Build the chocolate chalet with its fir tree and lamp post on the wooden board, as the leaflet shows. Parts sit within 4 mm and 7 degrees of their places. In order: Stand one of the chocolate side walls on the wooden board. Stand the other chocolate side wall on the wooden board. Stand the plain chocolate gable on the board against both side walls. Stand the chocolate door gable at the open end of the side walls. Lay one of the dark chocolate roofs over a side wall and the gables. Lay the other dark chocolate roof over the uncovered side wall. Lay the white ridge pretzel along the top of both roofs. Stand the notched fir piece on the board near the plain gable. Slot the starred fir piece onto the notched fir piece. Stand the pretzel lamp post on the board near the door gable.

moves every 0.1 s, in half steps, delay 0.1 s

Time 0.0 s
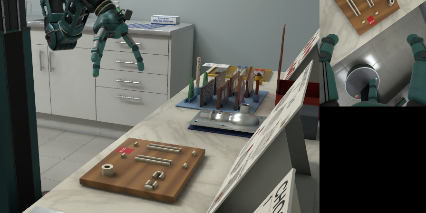C517 R469561532504588453401498487148t500416653i573542653m427542653e420550600

hold
R500496500
R500484500e500484500
R500468500e499468502
R500456500e500456500
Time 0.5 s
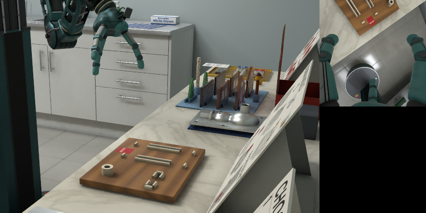C517 R469557532504588453401498487148t500416653i573542653m427542653e420547599

R499448502e502454496
R500448500e503454495
R500454500e501456498
R500458500e500458500
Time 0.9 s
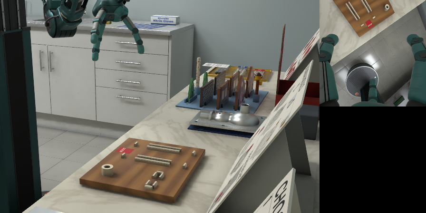C517 R469547532504588453401498487148t500416653i573542653m427542653e420537599

R500458500e500458500
R500458500e500458500
R500458500e500458500
R500460500e500458500
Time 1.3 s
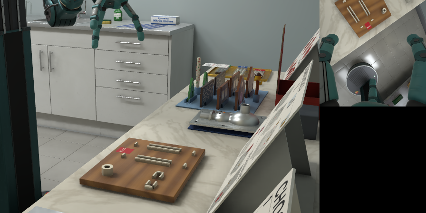C517 R469538532504588453401498487148t500416653i573542653m427542653e420528599

R500466500e498460504
R500476500e496466507
hold
hold
